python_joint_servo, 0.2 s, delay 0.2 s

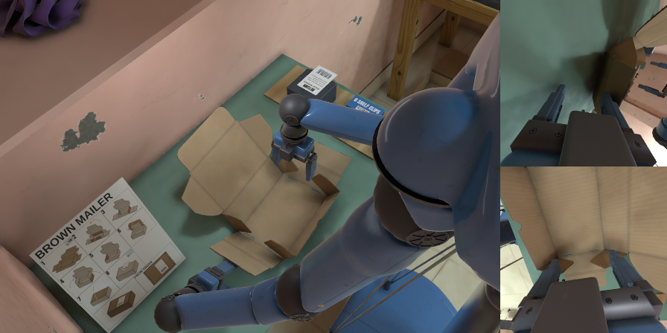R joints -21 9 91 3 -99 -70, 467 -56 121, 0 5 -100, 100 2 0, 93. L joints 33 18 50 41 -98 -37, 446 279 50, 2 -77 -64, 2 -64 77, 68. Torso joints 814. Base. Camera 23 555 1195, 41 -41 -81, -80 -60 -10
right.servo_j([-0.366, 0.161, 1.583, 0.048, -1.724, -1.221])
right.gripper.move(0.093)
left.servo_j([0.575, 0.322, 0.868, 0.721, -1.708, -0.646])
left.gripper.move(0.068)
torso.move(0.814)
base.move(0.000, 0.000, 0.000)

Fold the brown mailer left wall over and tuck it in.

right.servo_j([-0.297, 0.207, 1.452, 0.020, -1.738, -1.297])
left.servo_j([0.573, 0.324, 0.863, 0.720, -1.704, -0.646])
